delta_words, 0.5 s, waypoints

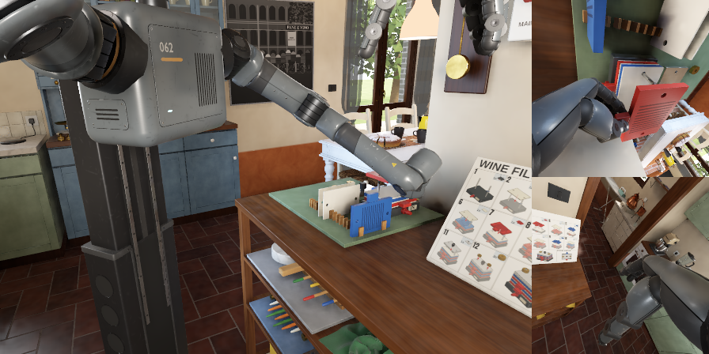R 173 -22 401, 0 100 0, 90 0 -43, 96, tips 17 -13 122, 29 106 123, 6 107 125, -18 107 121. L 453 357 1072, 30 0 95, 3 -100 -1, 6, tips 17 -38 123, 25 -60 125, 6 -60 124, -13 -54 121. Base. Camera 499, -1 30 95, 100 3 0

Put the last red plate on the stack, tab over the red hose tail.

R right 0 L left 1 down 14 near 1 tipnear 2 close 6t506469484i498522490m500512494r500500500
